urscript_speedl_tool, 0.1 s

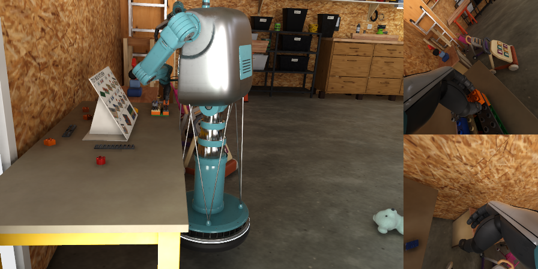R -239 124 2185, 0 100 0, -87 0 49, 40, tips 15 19 124, 21 74 125, 4 74 125. L -186 447 1999, -1 100 1, 11 1 -99, 26, tips 15 -25 124, 21 -65 126, 4 -66 125. Base. Camera 1223, 1 31 95, 100 -5 0

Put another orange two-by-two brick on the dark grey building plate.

speedl(in_tool([0.000, 0.000, 0.000, 0.00, 0.00, 0.00]), a=5) # right
rq_move(148) # right
set_thumb([0.000, 0.000, 0.000]) # right
set_index([0.000, 0.000, 0.000]) # right
set_middle([0.000, 0.000, 0.000]) # right
speedl(in_tool([0.001, -0.001, 0.015, 0.00, 0.00, 0.00]), a=5) # left
rq_move(226) # left
set_thumb([-0.001, -0.014, -0.010]) # left
set_index([-0.001, 0.009, -0.010]) # left
set_middle([0.001, 0.005, -0.011]) # left
set_base([0.000, 0.000, 0.00])
